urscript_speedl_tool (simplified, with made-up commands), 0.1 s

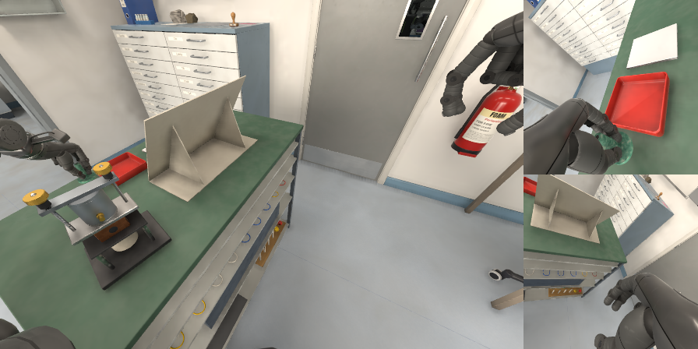R 272 109 234, 0 100 0, -38 0 93, 41, tips 15 18 124, 24 75 125, 6 75 126, -10 40 66, -21 39 60. L -574 390 468, 0 100 0, 19 0 -98, 4, tips 15 -36 124, 24 -54 126, 6 -57 126, -10 -42 56, -22 -42 51. Base. Head 18 37. Camera 463, -2 66 75, 100 2 0

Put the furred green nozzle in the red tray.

right: speedl(in_tool([-0.003, 0.003, 0.001, 0.00, 0.00, 0.00]), a=5)
right: rq_move(146)
right: set_thumb([0.000, 0.000, 0.000])
right: set_index([0.000, 0.000, 0.000])
right: set_middle([0.000, 0.000, 0.000])
right: set_ring([0.000, 0.000, 0.000])
right: set_little([0.000, 0.000, 0.000])
left: speedl(in_tool([0.104, -0.156, -0.027, -0.07, 0.01, -0.18]), a=5)
left: rq_move(255)
left: set_thumb([0.000, 0.000, 0.000])
left: set_index([0.000, 0.000, 0.000])
left: set_middle([0.000, 0.000, 0.000])
left: set_ring([0.000, 0.000, 0.000])
left: set_little([0.000, 0.000, 0.000])
set_base([0.000, 0.000, 0.00])
set_head([0.00, 0.00])
